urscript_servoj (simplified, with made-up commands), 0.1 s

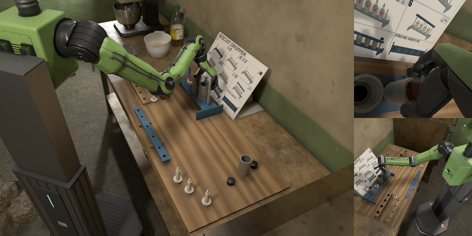R joints 31 29 73 -104 61, 518 -451 150, -19 19 -96, 17 -96 -23, 46, tips 14 17 124, 24 79 125, 6 78 125, -10 40 65. Torso joints 887. Base. Camera -622 -697 969, 71 24 -66, 32 -95 0
servoj([0.5444, 0.5145, 1.2698, -1.8111, 1.0594])
rq_move(132)
set_thumb([0.014, 0.017, 0.124])
set_index([0.024, 0.079, 0.125])
set_middle([0.006, 0.078, 0.125])
set_ring([-0.010, 0.040, 0.065])
set_torso([0.887])
set_base([0.000, 0.000, 0.0000])

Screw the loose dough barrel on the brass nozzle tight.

servoj([0.5180, 0.5137, 1.3125, -1.7505, 0.7891])
rq_move(116)
set_thumb([0.014, 0.014, 0.124])
set_index([0.024, 0.081, 0.125])
set_middle([0.006, 0.081, 0.125])
set_base([0.000, 0.000, 0.0001])
